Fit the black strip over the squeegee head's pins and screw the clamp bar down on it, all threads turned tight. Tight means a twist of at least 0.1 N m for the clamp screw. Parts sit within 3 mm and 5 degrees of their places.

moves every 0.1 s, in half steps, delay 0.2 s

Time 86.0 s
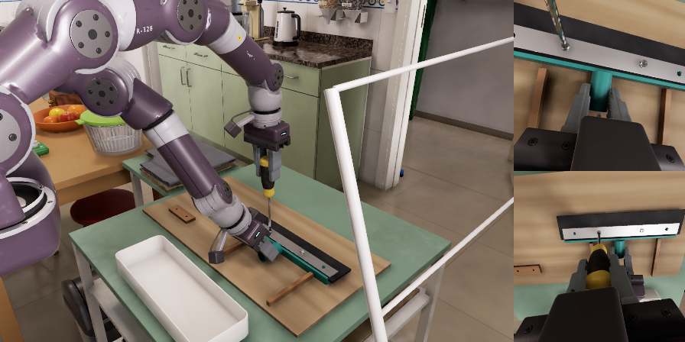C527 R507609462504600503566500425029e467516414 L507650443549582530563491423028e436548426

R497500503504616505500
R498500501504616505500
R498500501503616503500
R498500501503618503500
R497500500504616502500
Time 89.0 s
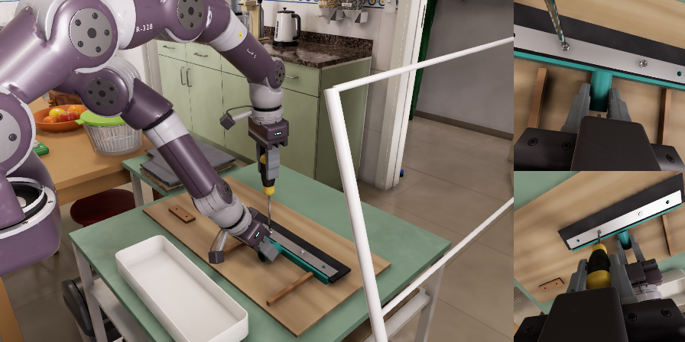C527 R507608462503600504554502416029e467515413 L507650443549582530563491423028e436547426

R499498498497384497500
R499496498497386497500
R499498498497386497500
R499498498496384495500
R498498501498386494500
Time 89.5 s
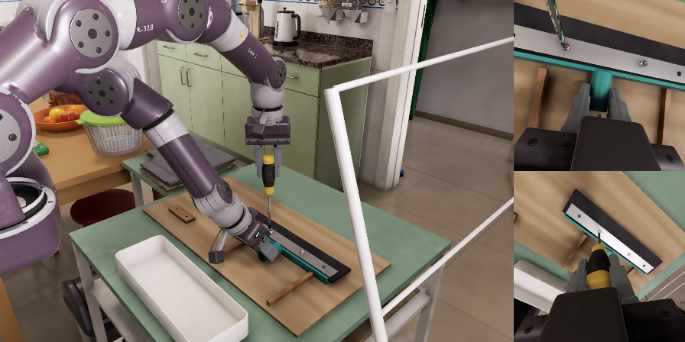C527 R507607462502600504600498507029e468516413 L507650443549582530563491423028e436547426

R498496501499386496500
R497498500497394497500
R497502500499434498500
R497506500500474500500
R497506500
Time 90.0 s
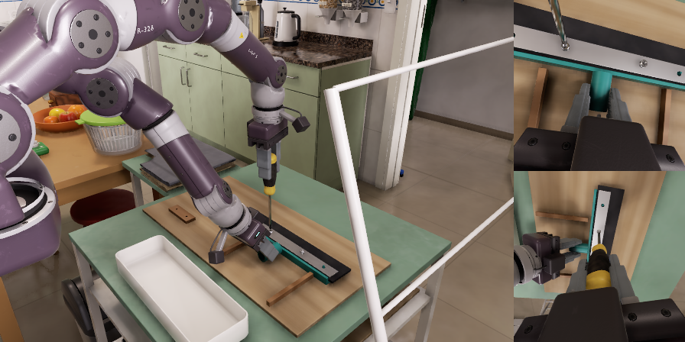C527 R507607462502600503544496590029e468516413 L507650443549582530563491423028e436547426

R497506500500508500500
R497502500500548500500
R496500498501592502500
R496500498503614503500
R496500498503616503500
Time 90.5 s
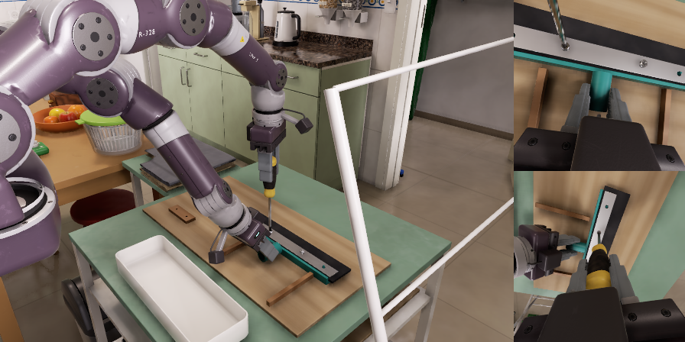C527 R507609462502600503547496588029e468518413 L507650443549582530563491423028e436548426

R496500498503616503500
R496500498503616503500
R496500498503618503500
R497500500503616503500
R497500500504616505500
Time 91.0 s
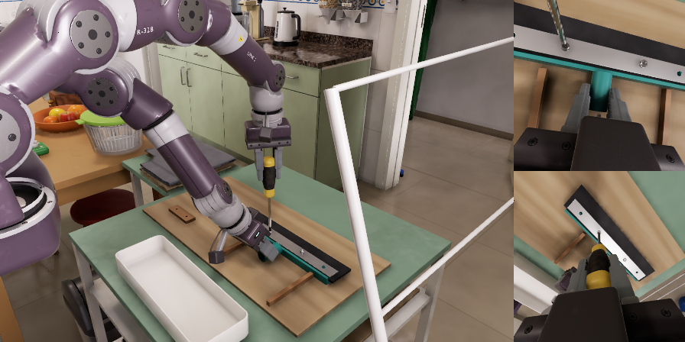C527 R507609462503600504600497501029e468517413 L507650443549582530563491423028e436548426

R496500501504616505500
R496500501503616503500
R496500501503616503500
R498500501504618505500
R498500501504616505500
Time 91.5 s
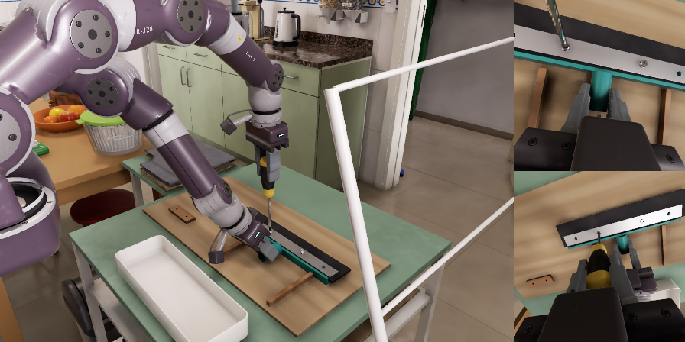C527 R507609462504600503548501412029e467517414 L507650443549582530563491423028e436548426

R497500500504616505500
R497500500505616503500
R498500501504616505500
R498500501504618505500
R498500501503616503500
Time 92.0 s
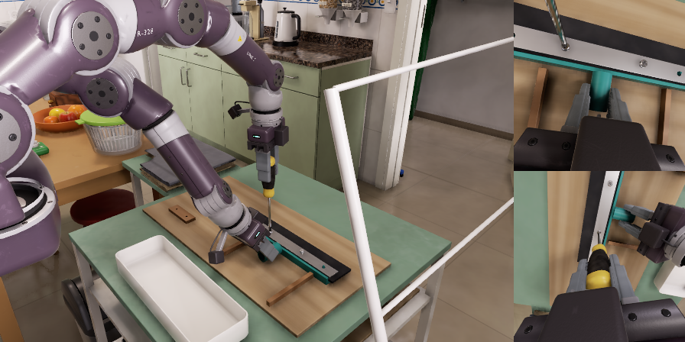C527 R507609462503600503445504417029e467517414 L507650443549582530563491423028e436548426

R497500500504616502500
R499500498504616502500
R499500498504608502500
R500500500503568503500
hold
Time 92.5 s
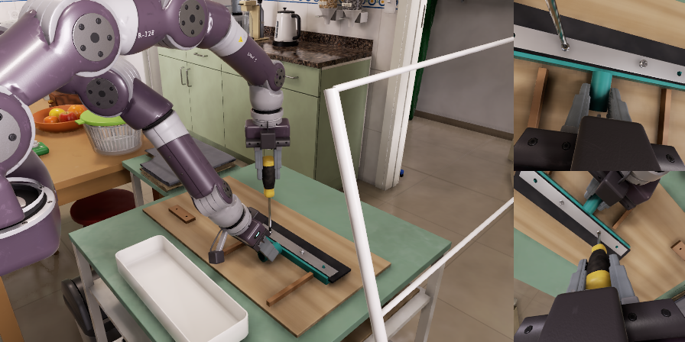C527 R507609462503600502401502511029e468518414 L507650443549582530563491423028e436548426

R497500500
R496500501502500499500
Re504496507
hold
hold
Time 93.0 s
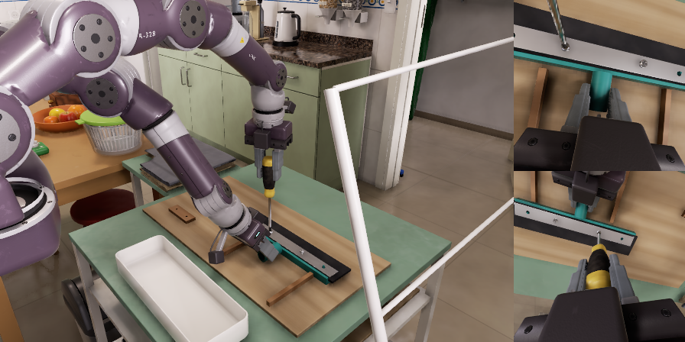C527 R507609462502600502409501540029e468518414 L507650443549582530563491423028e436548426

R497494500500490500500
R497486500500476500500
R497486500499442498500
R497490500499406496500
R496496501497388497500
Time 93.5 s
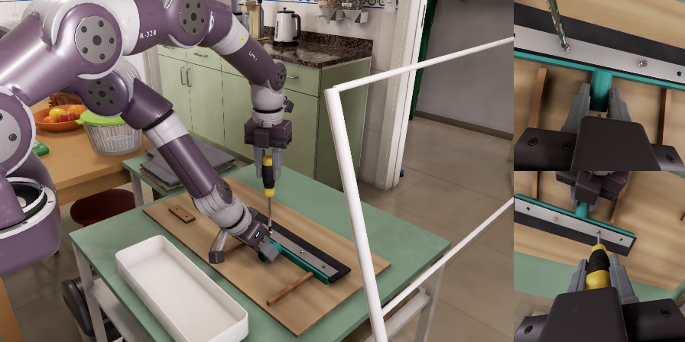C527 R507609462502600502406501533029e468517414 L507650443549582530563491423028e436547426

R496496501497386497500
R496498498497386497500
R496496498497386497500
R496498498497386497500
R497498497497386497500
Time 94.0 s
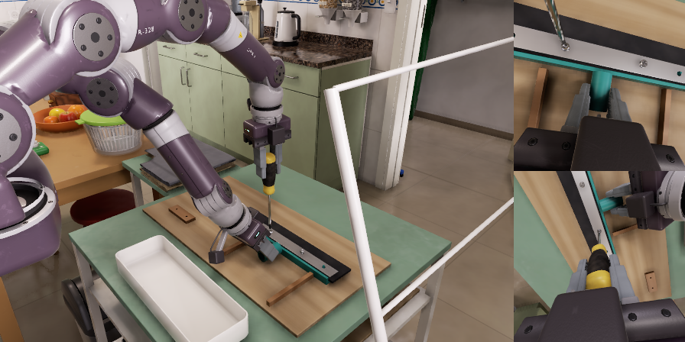C527 R507608463503600503420504440029e467516414 L507650443549582530563491423028e436547426

R497498497497386497500
R497498497497386497500
R497496500497386497500
R497496500497386497500
R499498498497384497500
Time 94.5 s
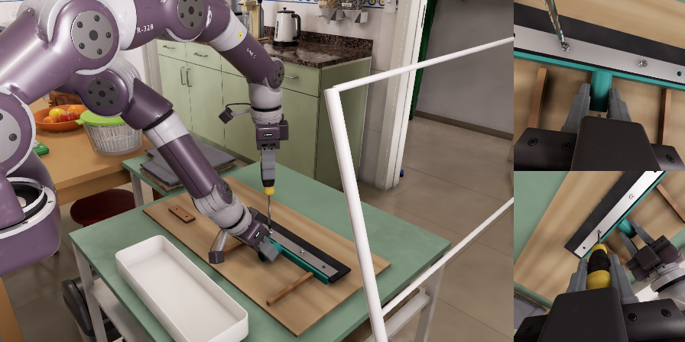C527 R507608462503600504514503401029e467515413 L507650443549582530563491423028e436547426

R497498497496386495500
R497498497496386495500
R497496500497384497500
R500498500497386497500
R500498500497384497500
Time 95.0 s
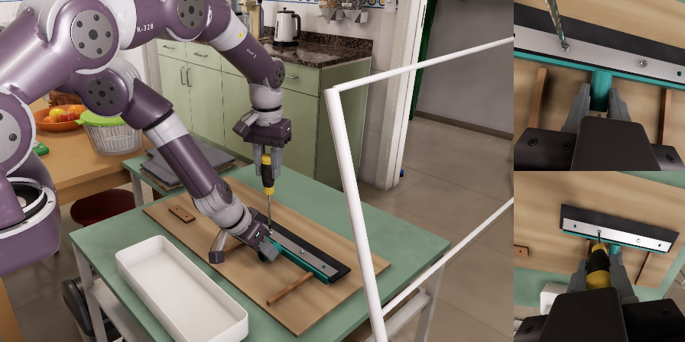C527 R507608462503600504594499465029e467515413 L507650443549582530563491423028e436547426

R497498500497386497500
R497496500497386497500
R497496500497386497500
R500498500499394496500
R497502500500432497500
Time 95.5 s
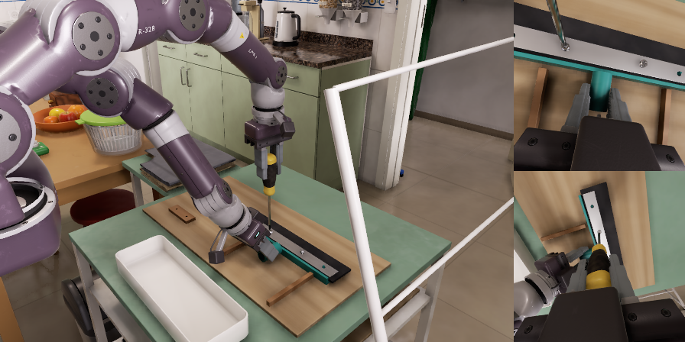C527 R507608462502600503576497565029e468516413 L507650443549582530563491423028e436547426

R497506500499474498500
R497508500
R497506500500508500500
R496502498501546502500
R496500498501588502500
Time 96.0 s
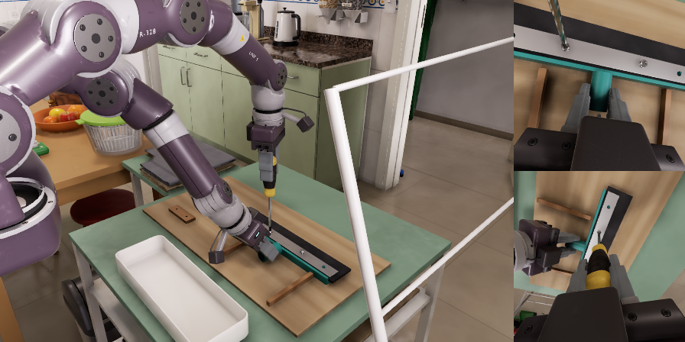C527 R507609462502600503533497594029e468517414 L507650443549582530563491423028e436547426

R496500498503608503500
R496500498503612503500
R496500498503612503500
R496500498503614503500
R496500498503614503500
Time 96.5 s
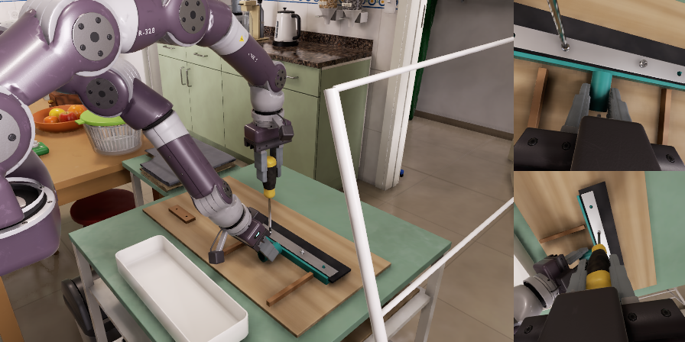C527 R507609462502600504589496546029e468517413 L507650443549582530563491423028e436548426

R497500500503612503500
R496500501501612504500
R496500501503612503500
R497500500503612503500
R497500500504612505500
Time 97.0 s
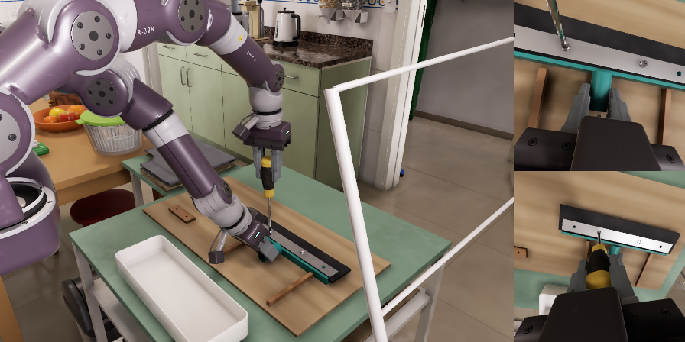C527 R507609462503600503584499446029e468517414 L507650443549582530563491423028e436548426

R497500500504614505500
R497500500503606503500
R497500500503568503500
R497500500501528502500
hold
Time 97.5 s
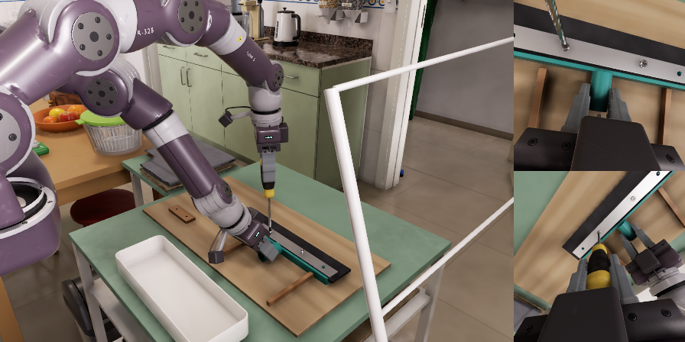C527 R507609462504600503499503400029e467517414 L507650443549582530563491423028e436548426

hold
R497500500501494502500
R497498500501484502500
R497492500501486502500
R496484498500488500500
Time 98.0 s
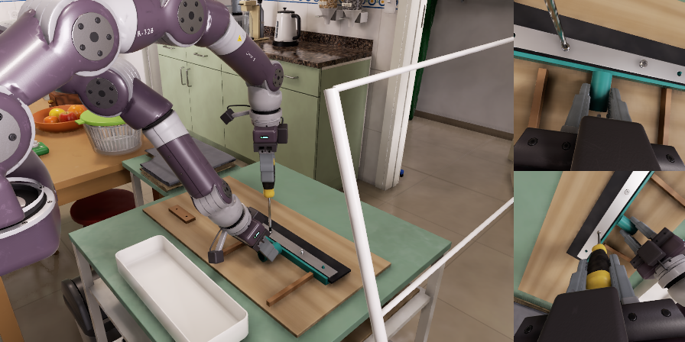C527 R507609462504600503490503401029e467517414 L507650443549582530563491423028e436547426

R499478496499458498500
R504474489499420498500
R509474482497406497500
R513474478499406496500
R519484473497406497500
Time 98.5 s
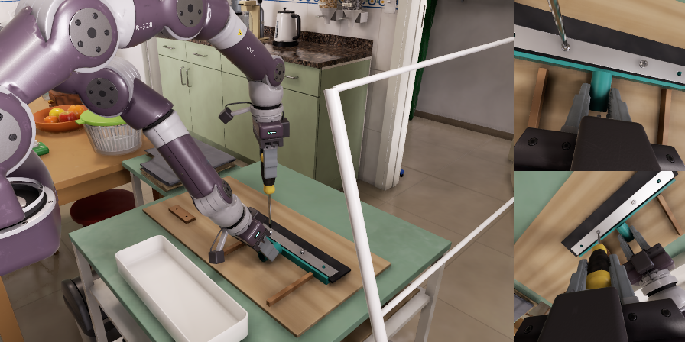C527 R507606461503600503526503403029e467514413 L507650443549582530563491423028e436547426

R525492471496406498500
R526498468496408498500
R529498466496408498500
R529498466496408498500
R529498466496408498500
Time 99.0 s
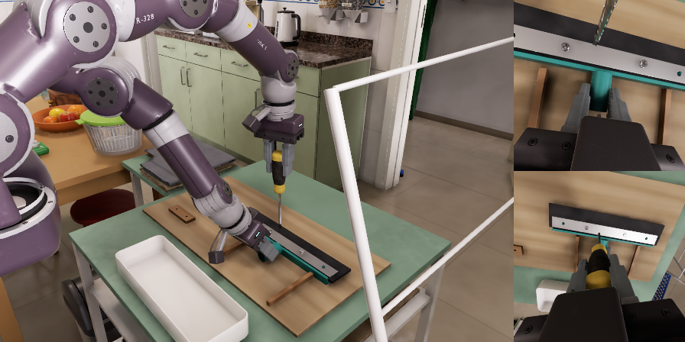C527 R513603454502600504591500458029e471511408 L507650443549582530563491423028e436547426

R527498467497408497500
R524496469497408497500
R521496472497408497500
R518498477499404498500
R511498485499402498500
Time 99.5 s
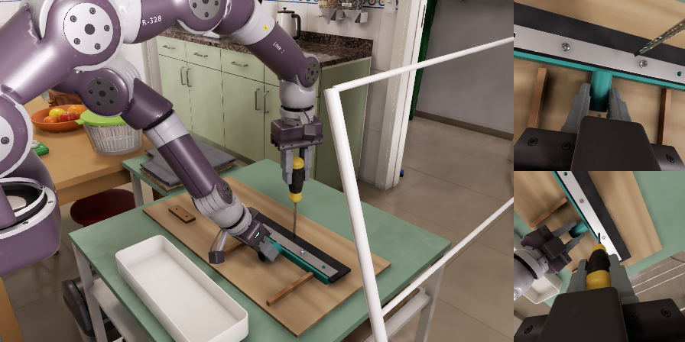C527 R522603445502600502591498541029e475511404 L507650443549582530563491423028e436547426

R506498492497410497500
R502496496499442498500
hold
hold
hold
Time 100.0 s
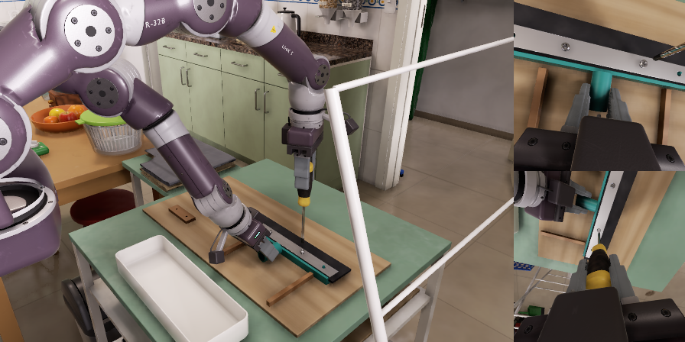C527 R525603441501600502536498593029e477512402 L507650443549582530563491423028e436547426

R497504500499472498500
R498510501499446498500
R498512501498432501500
R498512501498428501500
R498512501499444498500
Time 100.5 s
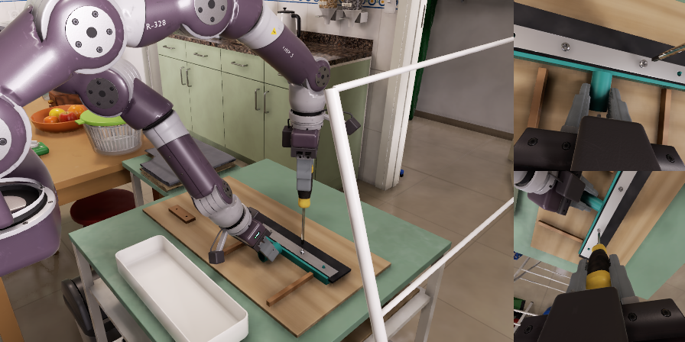C527 R525604441501600502515498599029e478513402 L507650443549582530563491423028e436547426

R498510501499466498500
R498510501500484500500
R497508500500502500500
R497504500502548499500
R496500498502590499500
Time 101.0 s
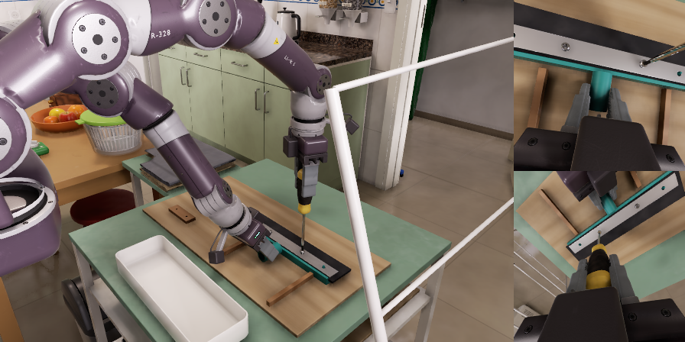C527 R526608442500600501473500596029e479517403 L507650443549582530563491423028e436547426

R496500498500612500500
R497500500500618500500
R496500498500616500500
R496500498500616500500
R496500498501616502500
